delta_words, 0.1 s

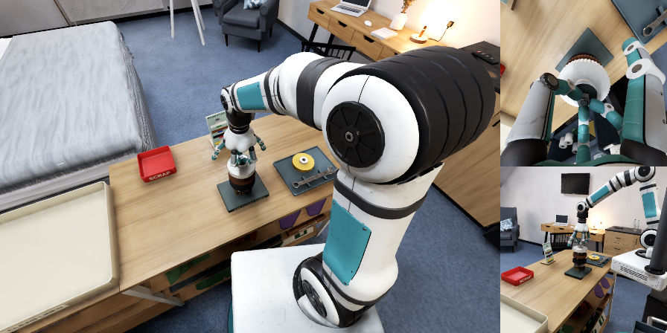R -31 586 461, 0 100 0, 24 0 -97, 16, tips 0 -16 132, 89 -29 145, 9 14 133, -9 13 132, -91 -29 145. Base. Head -5 54. Camera 821, 0 81 59, 100 0 0

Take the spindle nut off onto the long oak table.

R right 1 up 2 away 1 tipaway 0 close 15t500510492i501500500m495492494r506494494l500500500 B500500500 E501500
